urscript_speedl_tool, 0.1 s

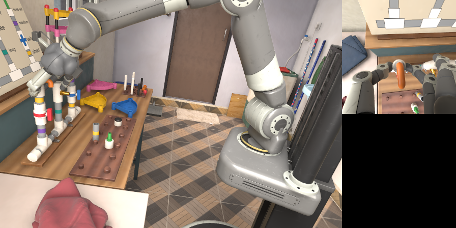R -369 310 727, -58 81 12, 15 -3 99, 25, tips 0 -26 174, 30 95 176, 0 23 177, -30 95 176. Base. Camera 544, 7 42 91, 99 -15 0

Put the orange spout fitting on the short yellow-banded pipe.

speedl(in_tool([0.000, 0.000, 0.000, 0.00, 0.00, 0.00]), a=5)
rq_move(238)
set_thumb([0.000, 0.000, 0.000])
set_index([0.000, 0.000, 0.000])
set_middle([0.000, 0.000, 0.000])
set_ring([0.000, 0.000, 0.000])
set_base([0.000, 0.000, 0.00])
